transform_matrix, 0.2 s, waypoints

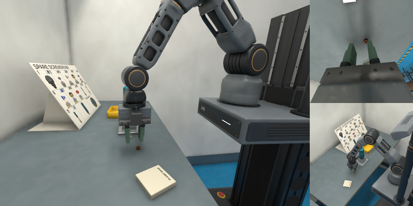R 478 101 47, -1 0 -100, -99 -17 1, 32. Base. Camera 469 522 259, -12 -97 -23, -99 12 4
matrix: 0.165 -0.986 -0.008 0.478 -0.986 -0.165 -0.005 0.101 0.003 0.008 -1.000 0.047; gripper: 0.032
base: 0.000 0.000 0.000

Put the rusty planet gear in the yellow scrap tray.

matrix: 0.248 -0.969 -0.007 0.469 -0.969 -0.248 -0.004 0.093 0.002 0.008 -1.000 0.037
